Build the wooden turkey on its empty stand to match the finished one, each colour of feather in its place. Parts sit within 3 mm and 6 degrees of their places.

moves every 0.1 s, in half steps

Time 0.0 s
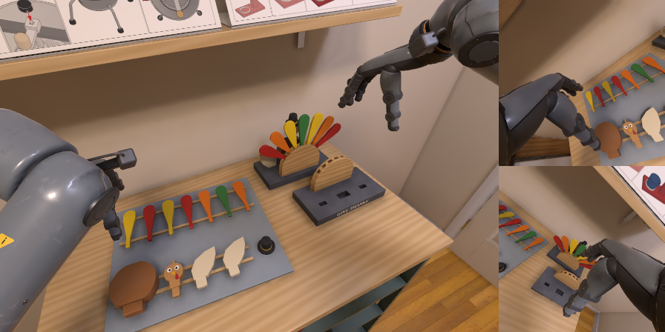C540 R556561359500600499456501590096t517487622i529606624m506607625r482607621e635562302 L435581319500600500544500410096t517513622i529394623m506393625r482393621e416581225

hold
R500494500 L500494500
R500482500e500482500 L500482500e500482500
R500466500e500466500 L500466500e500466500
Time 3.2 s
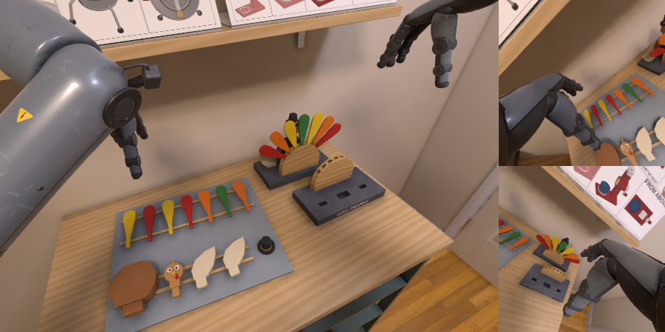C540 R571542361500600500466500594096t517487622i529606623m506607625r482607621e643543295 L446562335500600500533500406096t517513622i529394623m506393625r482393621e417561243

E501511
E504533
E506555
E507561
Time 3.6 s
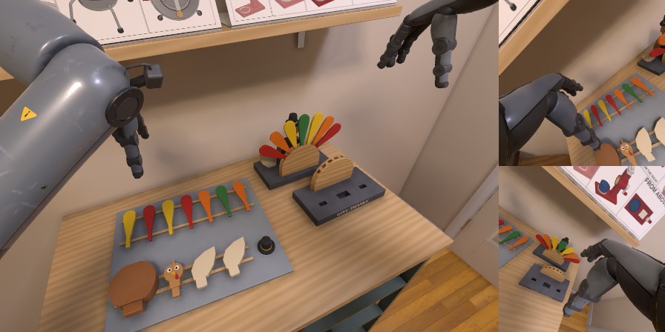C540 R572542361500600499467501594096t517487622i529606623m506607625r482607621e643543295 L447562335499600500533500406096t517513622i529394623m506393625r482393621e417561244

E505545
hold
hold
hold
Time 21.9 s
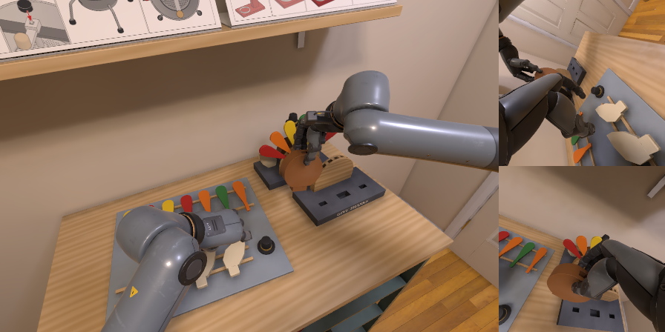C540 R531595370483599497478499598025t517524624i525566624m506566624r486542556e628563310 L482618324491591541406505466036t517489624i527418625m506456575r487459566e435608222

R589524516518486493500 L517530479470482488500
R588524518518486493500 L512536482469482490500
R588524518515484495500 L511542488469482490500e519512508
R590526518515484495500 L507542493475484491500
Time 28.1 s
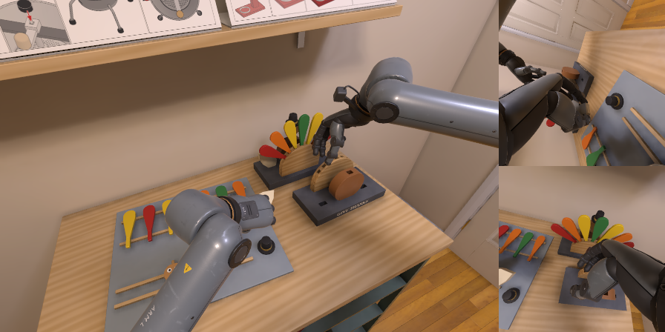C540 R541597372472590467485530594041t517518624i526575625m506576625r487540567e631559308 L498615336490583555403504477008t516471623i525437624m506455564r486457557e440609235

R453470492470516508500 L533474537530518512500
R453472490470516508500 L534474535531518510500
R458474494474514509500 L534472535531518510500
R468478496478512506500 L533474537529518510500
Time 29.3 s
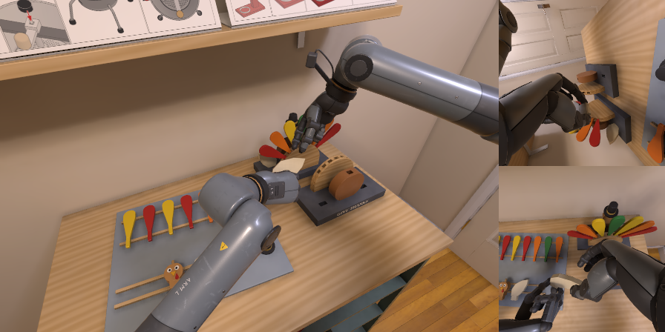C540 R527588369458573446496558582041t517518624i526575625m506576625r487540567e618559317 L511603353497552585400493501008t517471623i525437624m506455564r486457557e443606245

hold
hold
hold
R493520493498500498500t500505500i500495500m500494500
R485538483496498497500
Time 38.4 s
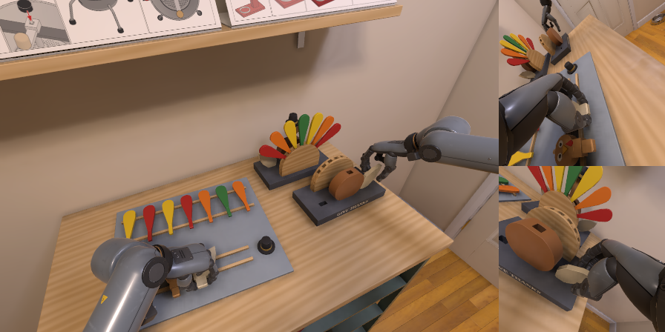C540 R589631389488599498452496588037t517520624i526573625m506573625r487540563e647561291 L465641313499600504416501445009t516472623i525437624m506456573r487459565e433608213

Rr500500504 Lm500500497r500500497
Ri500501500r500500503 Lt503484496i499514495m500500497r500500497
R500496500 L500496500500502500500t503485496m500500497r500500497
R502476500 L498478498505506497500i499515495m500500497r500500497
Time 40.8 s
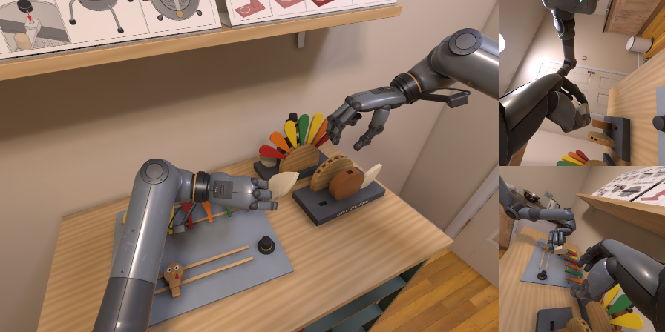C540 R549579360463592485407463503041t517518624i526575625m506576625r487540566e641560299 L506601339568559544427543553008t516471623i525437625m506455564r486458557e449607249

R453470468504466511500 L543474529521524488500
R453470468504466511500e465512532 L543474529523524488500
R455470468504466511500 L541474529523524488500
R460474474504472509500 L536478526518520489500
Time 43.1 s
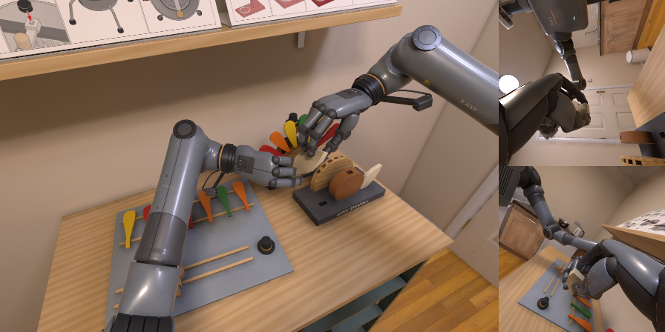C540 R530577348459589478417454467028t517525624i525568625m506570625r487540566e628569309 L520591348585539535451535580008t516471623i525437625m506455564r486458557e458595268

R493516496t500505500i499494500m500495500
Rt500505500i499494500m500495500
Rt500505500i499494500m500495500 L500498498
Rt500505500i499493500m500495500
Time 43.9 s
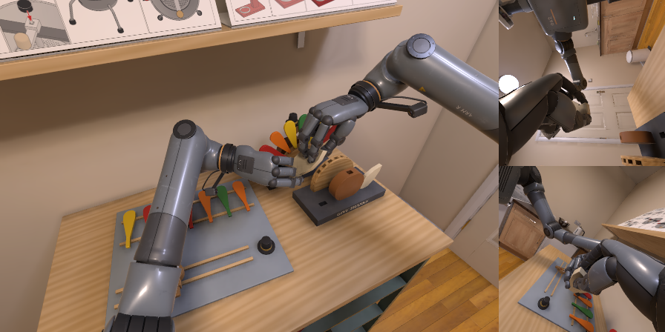C540 R529579348459589478417454467009t517532625i524557626m506558625r487540566e628569309 L520591348585539535451535580008t518471623i525437625m506455564r486458557e458595268

Rt500507498i499494498m500499499 Lt502485496
Rt501514497i499491498m500497498r500501498
Rt502520495i499489497m500495497r500500497
Rt502520494i499488496m500493496 Lt502489497i499511496
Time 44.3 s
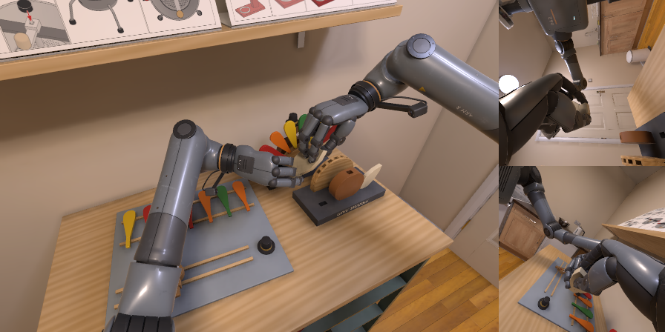C540 R529579348459589478417454467007t516533624i524556626m506557625r487541565e628569309 L520591348585539535451535580008t517471623i525437625m506455564r486458557e458595268

Rr500500497 Lt501496499i500504499
R500498500r500500497 L500498498t500501500i500499500
Lt500501500i500499500
Rr500500497 Lt500501500i500498500
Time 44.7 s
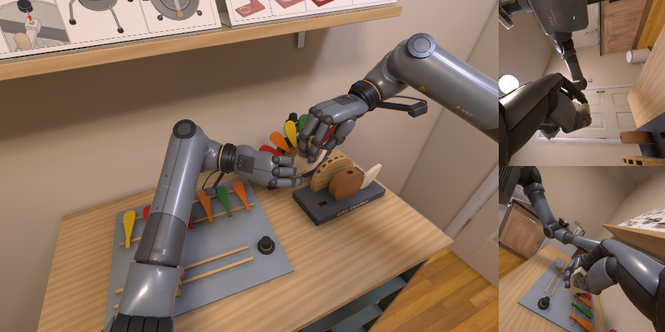C540 R529579348459589478417454467007t516534624i524556626m506557624r487540561e628569309 L520591348585539535451535580011t517473624i525436625m506455564r486458557e458595268

Lt500502500i500498500
L498500500t501505500i501494500m500500502r500501502
Rt503518494r500501498 L493504496498498502500t501509500i501491500m500501506r500501505
L486508491493492505500m500500506r500502506
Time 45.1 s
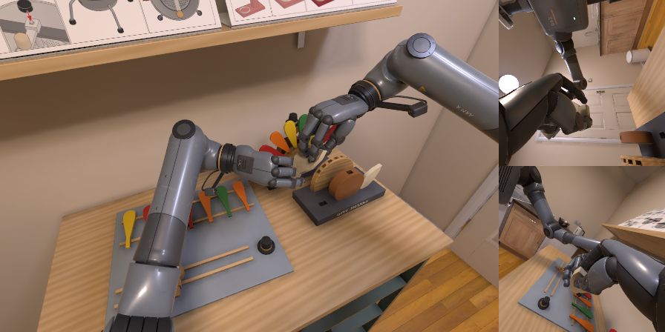C540 R530579348459589478417454467007t516534624i524556626m506557624r487541559e628569309 L520591348585540535450536579019t517478624i526430625m506456566r487458559e458595268

R500504500500504498500 L473512480484484507500t499504500m500500506r500501506
R502510502501512496500r500501498 L461518472480476510500t499500500m500500506r500501505
R503514505500522492500e526484485 L452522466477474512500
R505520507500530490500 L446522463477474512500r500500502
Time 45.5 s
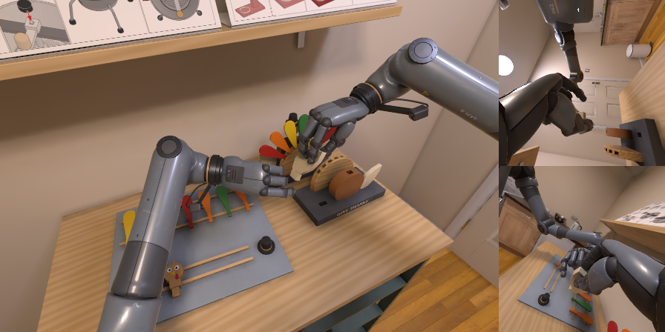C540 R530581349461590482413457475007t516534624i524556626m506557624r487542557e631568307 L511596343575551542436542565024t517482624i526426625m506456573r487460565e450602257

R506524509498532487500 L444522462477474512500
R506522511498534487500 L442524462475474511500m500500501r500500501
R505522513498534489500 L440524463475474511500
R505524513498534487500 L439524461477474512500
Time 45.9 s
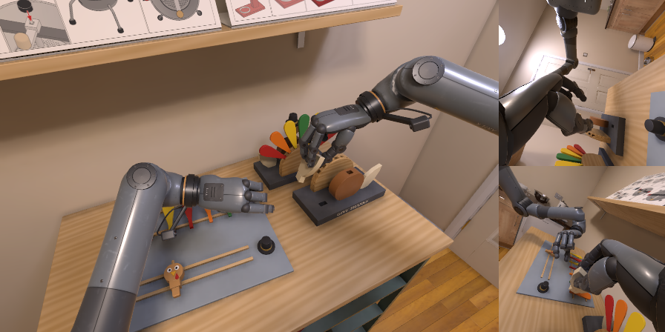C540 R531586352465593490406465499007t516534624i524556626m506557624r487542556e637564303 L498601335561565545421545542024t517481624i526426625m506456575r487460567e441606243

R506524511498534487500 L441526461477474512500
R504522511500534488500 L440526463477474512500e461494439
R506524511500534488500 L440524463477474514500
R505524513498534487500 L440524463475474513500
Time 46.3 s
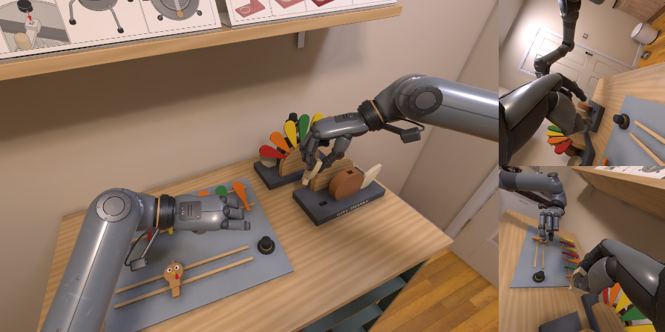C540 R533591355473596497406474523007t516534624i524556626m506557624r487542556e640558300 L485607326545578543411542517024t517481624i526426625m506456575r487460567e433605229

R505524513498534487500 L442526464475474511500
R504522511500534490500 L442526464477474512500
R504522511500536490500e500490500 L440526463477474512500
R505522513498536487500 L440526463477474512500
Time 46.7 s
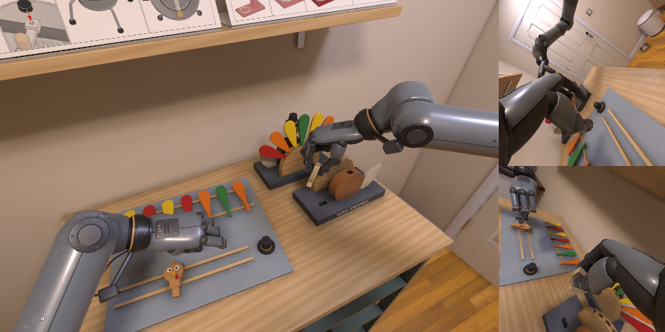C540 R534597357482598502413483547007t516534624i524556626m506557624r487542556e641556299 L471613318530589536407535491024t517481624i526426625m506456575r487460567e428602217

R505522513498534487500 L442526464475476511500
R505524513498534487500 L442526466475476511500
R505524515498534487500 L445530468475474513500
R503524515500534488500t504518494m500493497r500501500 L453532472477474514500
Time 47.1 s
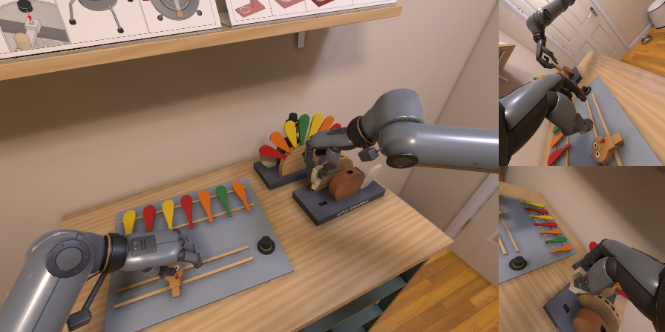C540 R536601360491600504425491566007t516534624i524556626m506557624r487542556e639559302 L459619311517595525408524471024t517481624i526426625m506456575r487460567e424598208

R505526513500534488500 L467536481477474514500
R507528514500534490500 L480542490477474512500
R507532516498534489500 L491540496482478511500
R509538516498532487500 L498534500484484509500
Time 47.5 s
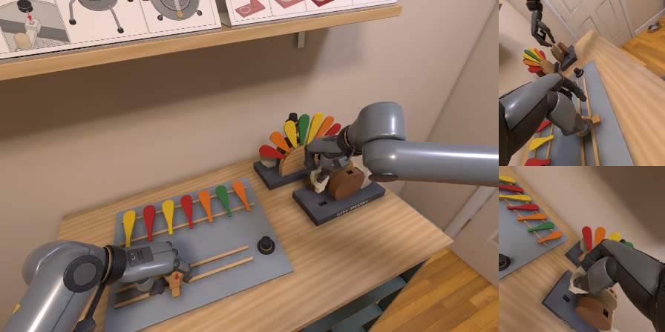C540 R537608364502600504447498584007t517534624i524556626m506557624r486543556e634564305 L452629307504600509415508448024t517481624i526426625m506456575r487460567e423595205

R511546515500524490500 L502526502489488506500
R512550511499516494500 L502518502493492505500
R511544506 L502510500495494503500
R509532504 L502504498
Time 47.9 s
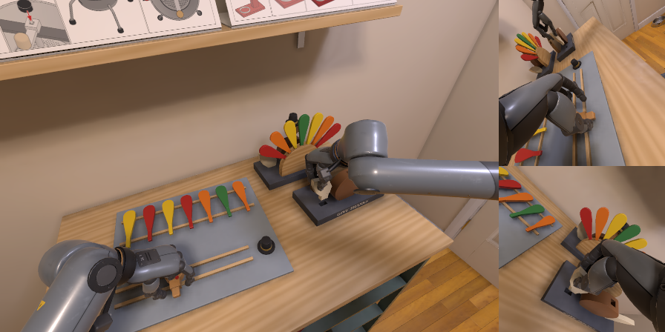C540 R540618366507600502458501591007t517534624i524556626m506557624r486543556e631570306 L452633307500600502419501442024t517481624i526426625m506456575r487460567e423596207

R506518501 L502502498
R502508500
R500504500
hold
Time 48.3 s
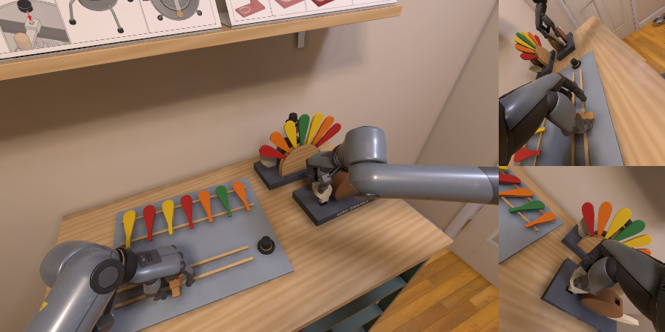C540 R541621366507600503458501591007t517534624i524556626m506557624r486543556e631571306 L453633307500600502419501442024t517481624i526426625m506456575r487460567e423596207

hold
hold
R500500498 L498502500t500495500i499505500
R498504498502502498500 L496506501
R496508497505502497500 L495510503t500495500
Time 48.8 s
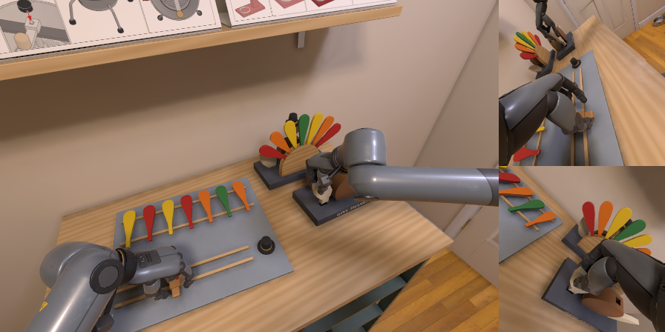C540 R540622366508600504459500591007t517534624i524556626m506557624r486543556e631571306 L452634307500600502419501442018t517477624i526430625m506456575r487460567e423596207

R495510497505502497500 L495510503i500503499
R496508497505502497500 L495508503i500501500
R500508498 L496508501t501496499i500505499m500500499r500500499
R500510500 L496510501t500499500i500500501m500500499r500499500
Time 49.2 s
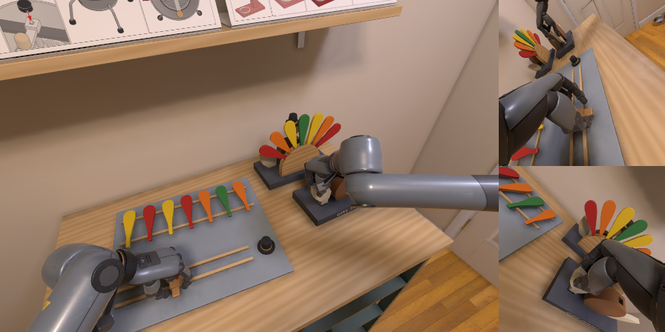C540 R540624366510599506459498591007t517534624i524556626m506557624r486543556e630573306 L451636307500600502419501442013t517474623i525434624m506456575r487460566e424596207

R500510500e500496502 L498512500m500500501r500500501
R500510500 L498510500t500502500m500500501r500500501
R500508500 L500510500t500501500
R500510500 L500512500
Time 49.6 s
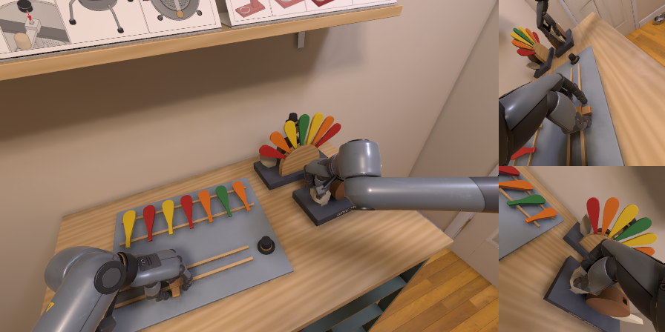C540 R540626366510599506459498591007t517534624i524556626m506557624r486543556e630573306 L451639308500600502419501442015t517475623i525432625m506456575r487460567e424597207

R500510500 L500512500
R500510500 L500510498
R500510500
R500508500 L500502500
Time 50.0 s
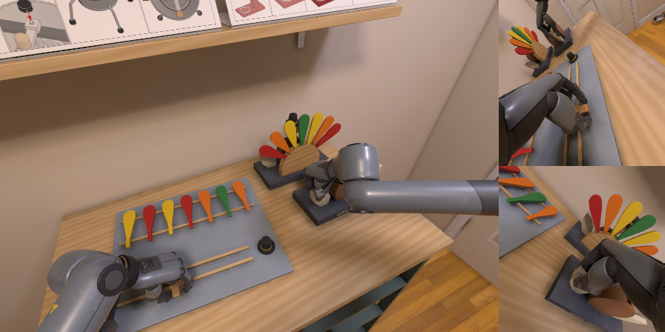C540 R540628366510599506459499591007t517534624i524556626m506557624r486543556e630574306 L451641307500600502419501442015t517476623i525432625m506456575r487460567e424598207

R500508500
R500508500
R500508500
R502510500
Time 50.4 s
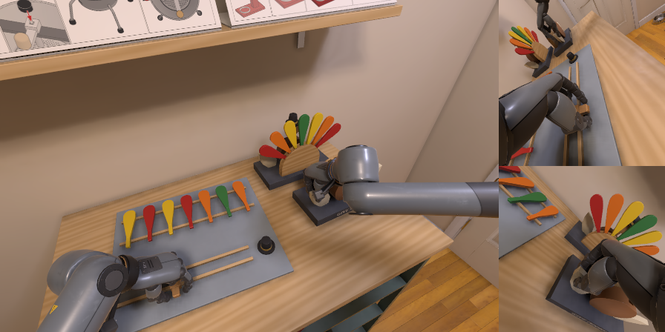C540 R540629366510599507459498591007t517534624i524556626m506557624r486543556e630574306 L451641307500600502419501442015t517476623i525432625m506456575r487460567e424598207

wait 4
L501500504
hold
hold
L500502502
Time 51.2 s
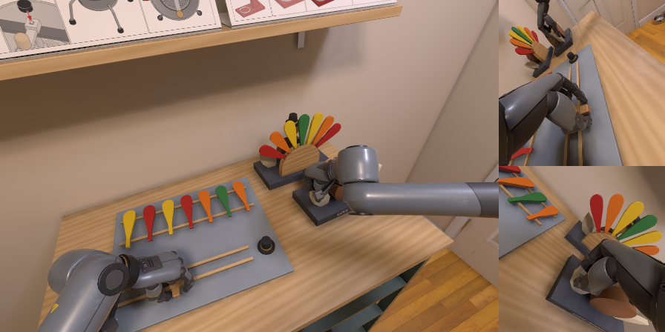C540 R540629366510599507459498591007t517534624i524556626m506557624r486543556e630574306 L451641308500600502419501442015t517476623i525432625m506456575r487460567e424598207

hold
hold
R506508501497498504500
R507508504497498505500
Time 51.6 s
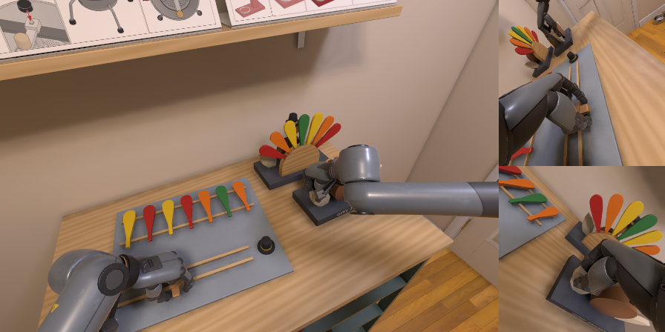C540 R540629366508600506458498591007t517534624i524556626m506557624r486543556e630574305 L451641308500600502419501442015t517476623i525432625m506456575r487460567e424598207

R507512504497498504500
R506514501
R504518501
R504520503t502518494i499487495m500495498
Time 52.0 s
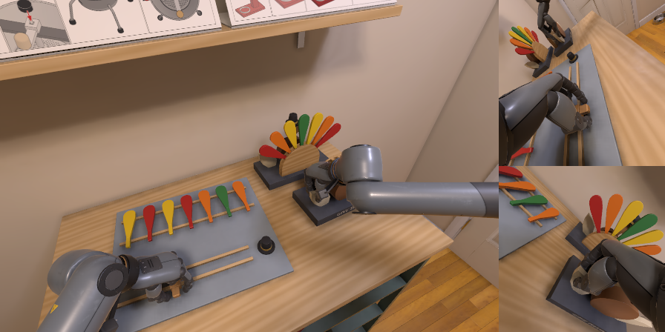C540 R540629366507600506458497591007t517533624i524556626m506557624r486543556e631574305 L451641308500600502419501442015t517476623i525432625m506456575r487460567e424598207

hold
hold
hold
hold
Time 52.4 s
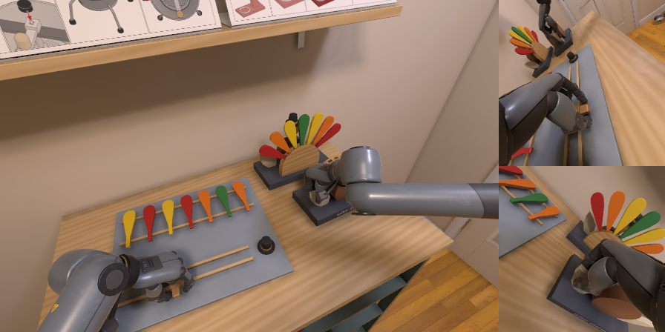C540 R540631366507600505458498591007t517533624i524556626m506557624r486543556e631575305 L451641308500600502419501442015t517476623i525432625m506456575r487460567e424598207

R504484501
R504464501
R500468500
hold
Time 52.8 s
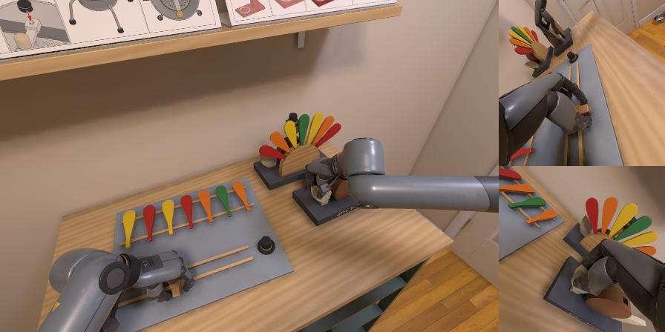C540 R540626366507600505458498591007t517533624i524556626m506557624r486543556e631572305 L451641308500600502419501442015t517476623i525432625m506456575r487460567e424598207

hold
hold
L500500500
R500504502502504500500
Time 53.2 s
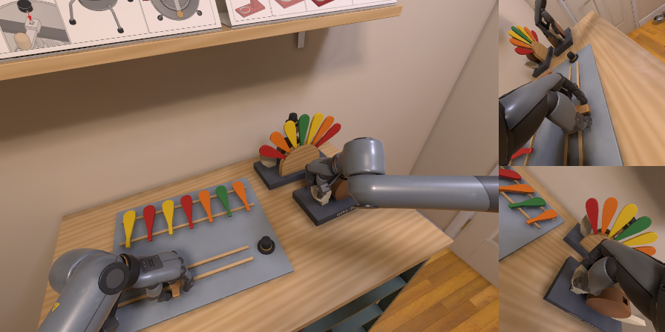C540 R540626366507600505458498591007t517533624i524556626m506557624r486543556e631572305 L451641308500600502419501442015t517476623i525432625m506456575r487460567e424598207

R500508502504508501500
R500510500
R502512500
R504516501500500498500
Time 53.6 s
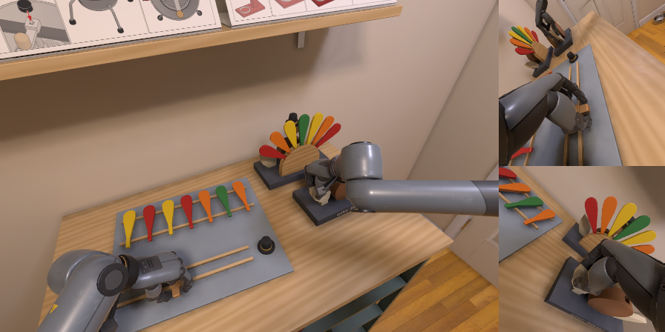C540 R540627366507600507461496592007t517533624i524556626m506557624r486543556e631574305 L450641308500600502419501442015t517476623i525432625m506456575r487460567e424598207

R506518501
R502502502500500500500
R505500503
hold
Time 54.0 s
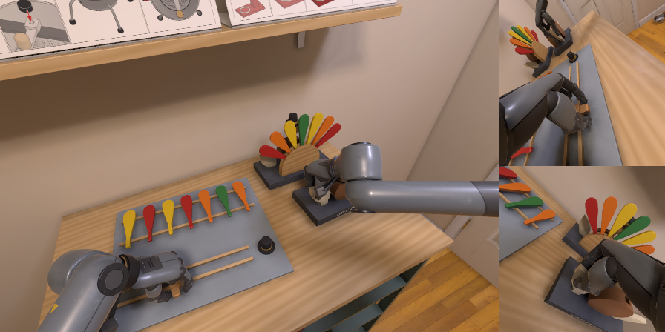C540 R540627366507600507461496592007t517533624i524556626m506557624r486543556e631574305 L451641308500600502419501442015t517476623i525432625m506456575r487460567e424598207

hold
hold
hold
hold
R507504504497500504500
